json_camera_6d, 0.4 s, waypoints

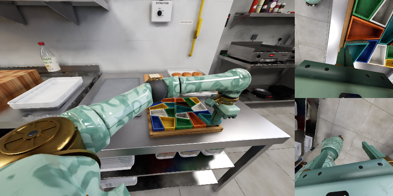R 397 282 -35, 0 83 56, 63 43 -64, 110. L 313 110 490, 0 82 57, -10 -57 82, 3. Base. Head 50 34. Camera 1302, 0 -83 -56
{"right": {"position": [0.397, 0.282, -0.035], "rotation": [0.773, -0.355, 0.525, 0.634, 0.431, -0.642], "gripper": 0.110}, "left": {"position": [0.313, 0.110, 0.490], "rotation": [-0.995, 0.056, -0.085, -0.102, -0.567, 0.818], "gripper": 0.003}, "base": [0.000, 0.000, 0.000], "head": [0.878, 0.592]}

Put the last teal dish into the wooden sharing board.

{"right": {"position": [0.397, 0.281, -0.035], "rotation": [0.773, -0.355, 0.525, 0.634, 0.431, -0.642], "gripper": 0.110}, "left": {"position": [0.312, 0.117, 0.496], "rotation": [-0.995, 0.055, -0.084, -0.101, -0.567, 0.818], "gripper": 0.000}, "base": [0.000, 0.000, 0.000], "head": [0.877, 0.593]}
